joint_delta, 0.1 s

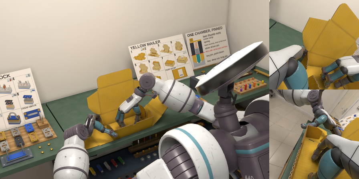R joints 87 18 -44 89 71 -85 -28, 771 56 903, 0 -1 -100, 18 98 -1, 40, tips 20 26 153, 30 85 154, 6 87 154. L joints 62 46 -26 102 86 -46 42, 783 163 927, -3 -89 -46, -100 3 3, 119, tips 18 42 132, 28 -156 133, 5 -157 134. Torso joints 379. Base. Camera -561 690 1849, 80 -40 -45, -47 -88 -5

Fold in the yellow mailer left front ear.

R491501502499500510493483t502509499i500498500m500500500 L504500495503479504520500t503496503i501501500m501500501 B500500500
